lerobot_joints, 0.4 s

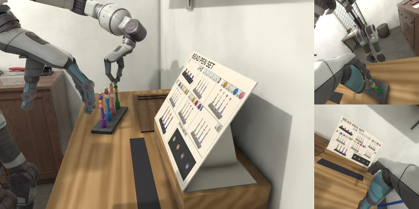R joints 67 85 -75 136 -136 60 -118, 489 -349 289, 0 0 -100, 100 0 0, 119, tips 21 -14 152, 30 130 154, 6 130 155. L joints 79 58 -93 99 114 -81 -105, 503 280 176, 0 0 -100, 77 64 0, 1, tips 25 -47 153, 35 -70 155, 8 -66 154. Torso joints 566. Base. Camera 720 -845 482, -1 93 -37, 100 1 -1
{"right_j1.pos": 66.6, "right_j2.pos": 85.4, "right_j3.pos": -74.8, "right_j4.pos": 135.8, "right_j5.pos": -135.5, "right_j6.pos": 60.4, "right_j7.pos": -117.6, "right_grip.pos": 100, "right_thumb_x.pos": 21.3, "right_thumb_y.pos": -13.6, "right_thumb_z.pos": 151.9, "right_index_x.pos": 29.9, "right_index_y.pos": 129.6, "right_index_z.pos": 153.6, "right_middle_x.pos": 5.7, "right_middle_y.pos": 130.3, "right_middle_z.pos": 154.5, "left_j1.pos": 79.4, "left_j2.pos": 58.4, "left_j3.pos": -92.7, "left_j4.pos": 99.4, "left_j5.pos": 114.4, "left_j6.pos": -81.4, "left_j7.pos": -105.3, "left_grip.pos": 1, "left_thumb_x.pos": 25.1, "left_thumb_y.pos": -46.8, "left_thumb_z.pos": 153.3, "left_index_x.pos": 34.5, "left_index_y.pos": -70.4, "left_index_z.pos": 155.1, "left_middle_x.pos": 8.4, "left_middle_y.pos": -66.5, "left_middle_z.pos": 153.5, "t1.pos": 565.7, "forward.pos": 0.0, "left.pos": 0.0, "turn_left.pos": 0.0}

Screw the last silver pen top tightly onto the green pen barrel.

{"right_j1.pos": 66.6, "right_j2.pos": 85.4, "right_j3.pos": -74.8, "right_j4.pos": 135.8, "right_j5.pos": -135.5, "right_j6.pos": 60.4, "right_j7.pos": -117.6, "right_grip.pos": 100, "right_thumb_x.pos": 21.2, "right_thumb_y.pos": -13.5, "right_thumb_z.pos": 151.9, "right_index_x.pos": 30.0, "right_index_y.pos": 129.5, "right_index_z.pos": 153.6, "right_middle_x.pos": 5.7, "right_middle_y.pos": 130.2, "right_middle_z.pos": 154.5, "left_j1.pos": 79.3, "left_j2.pos": 58.4, "left_j3.pos": -92.6, "left_j4.pos": 99.4, "left_j5.pos": 114.4, "left_j6.pos": -81.3, "left_j7.pos": -105.1, "left_grip.pos": 12, "left_thumb_x.pos": 23.2, "left_thumb_y.pos": -39.7, "left_thumb_z.pos": 153.3, "left_index_x.pos": 34.2, "left_index_y.pos": -78.9, "left_index_z.pos": 154.7, "left_middle_x.pos": 8.3, "left_middle_y.pos": -76.5, "left_middle_z.pos": 154.0, "t1.pos": 565.7, "forward.pos": 0.2, "left.pos": 0.0, "turn_left.pos": 0.0}
